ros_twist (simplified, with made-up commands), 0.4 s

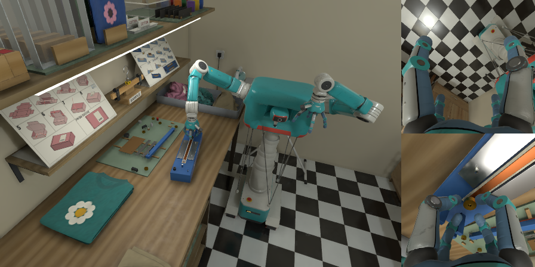R 380 -483 920, -13 -3 -99, 15 -99 1, 33, tips 0 -23 123, 24 0 123, 0 24 123, -23 0 123. L 399 131 1164, 1 0 -100, 0 -100 0, 126, tips 0 73 123, 73 0 123, 0 -73 123, -73 0 123. Base. Camera 1490 -102 1773, -78 -23 -58, -31 95 4

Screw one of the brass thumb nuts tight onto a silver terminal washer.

right_twist: {linear: {x: 0.001, y: 0.001, z: -0.028}, angular: {x: 0.22, y: 0.02, z: 1.65}}
right_gripper: {position: 0.032}
right_thumb: {thumb_x: 0.000, thumb_y: 0.007, thumb_z: 0.000}
right_index: {index_x: -0.008, index_y: 0.000, index_z: 0.000}
right_middle: {middle_x: 0.000, middle_y: -0.004, middle_z: 0.000}
right_ring: {ring_x: 0.007, ring_y: 0.000, ring_z: 0.000}
left_twist: {linear: {x: 0.000, y: 0.000, z: 0.000}, angular: {x: 0.00, y: 0.00, z: 0.00}}
left_gripper: {position: 0.126}
left_thumb: {thumb_x: 0.000, thumb_y: 0.000, thumb_z: 0.000}
left_index: {index_x: 0.000, index_y: 0.000, index_z: 0.000}
left_middle: {middle_x: 0.000, middle_y: 0.000, middle_z: 0.000}
left_ring: {ring_x: 0.000, ring_y: 0.000, ring_z: 0.000}
cmd_vel: {linear: {x: 0.000, y: 0.000}, angular: {z: 0.000}}
